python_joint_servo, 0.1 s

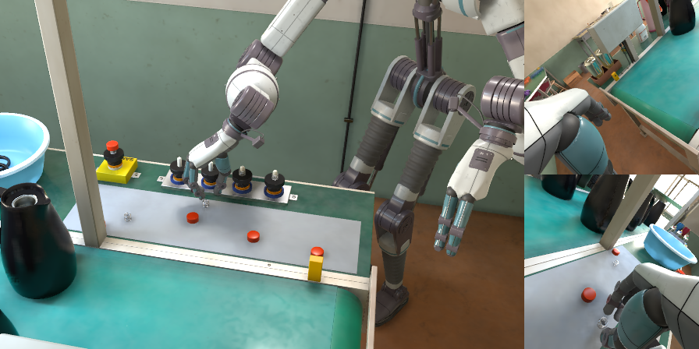R joints 47 20 -47 102 -1 -96 73, 686 -66 48, -1 1 -100, 87 -49 -1, 21, tips 22 37 153, 33 79 154, 9 79 154. L joints 14 39 27 128 35 -96 21, 516 522 251, 0 0 -100, -94 -34 0, 119, tips 21 14 152, 30 -130 154, 6 -130 154. Torso joints 512. Base. Camera 1369 933 992, -53 -61 -59, -77 64 3
right.servo_j([0.819, 0.353, -0.824, 1.779, -0.011, -1.683, 1.273])
right.gripper.move(0.021)
right.move_thumb(0.022, 0.037, 0.153)
right.move_index(0.033, 0.079, 0.154)
right.move_middle(0.009, 0.079, 0.154)
left.servo_j([0.238, 0.681, 0.468, 2.232, 0.602, -1.679, 0.371])
left.gripper.move(0.119)
left.move_thumb(0.021, 0.014, 0.152)
left.move_index(0.030, -0.130, 0.154)
left.move_middle(0.006, -0.130, 0.154)
torso.move(0.512)
base.move(0.000, 0.000, 0.000)

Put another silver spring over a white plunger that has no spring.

right.servo_j([0.820, 0.351, -0.824, 1.771, -0.013, -1.677, 1.273])
right.move_middle(0.009, 0.079, 0.155)
